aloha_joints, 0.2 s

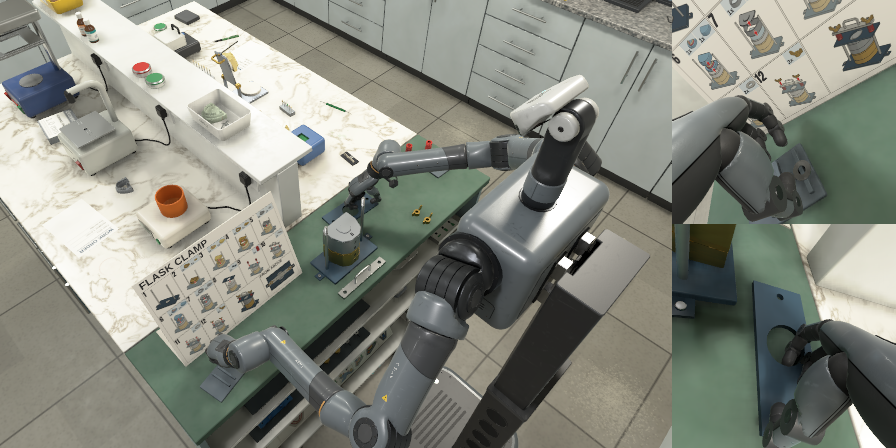R joints 38 35 -56 73 62 -47 -17, 602 -144 905, -10 -13 -99, 60 78 -16, 27, tips 17 17 108, 27 76 109, 6 44 75, -13 40 67. L joints -20 51 -3 99 34 -40 25, 446 512 944, 0 0 -100, -98 -21 0, 17, tips 17 -23 107, 26 -70 109, 6 -44 75, -13 -40 67. Torso joints 868. Base. Camera -144 700 2180, 46 -44 -78, -69 -72 0
[-0.348, 0.891, -0.056, 1.736, 0.593, -0.692, 0.429, 0.18, 0.017, -0.023, 0.107, 0.026, -0.070, 0.109, 0.006, -0.044, 0.075, -0.013, -0.040, 0.067, 0.667, 0.618, -0.980, 1.277, 1.084, -0.828, -0.302, 0.28, 0.017, 0.017, 0.108, 0.027, 0.076, 0.109, 0.006, 0.044, 0.075, -0.013, 0.040, 0.067, 0.868, 0.000, 0.000, 0.000]

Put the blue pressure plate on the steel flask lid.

[-0.349, 0.890, -0.055, 1.738, 0.590, -0.693, 0.431, 0.18, 0.017, -0.023, 0.107, 0.026, -0.069, 0.109, 0.006, -0.044, 0.075, -0.013, -0.040, 0.066, 0.634, 0.661, -0.961, 1.314, 1.070, -0.821, -0.269, 0.28, 0.017, 0.016, 0.108, 0.027, 0.074, 0.108, 0.006, 0.044, 0.074, -0.013, 0.041, 0.066, 0.868, 0.000, 0.000, 0.001]
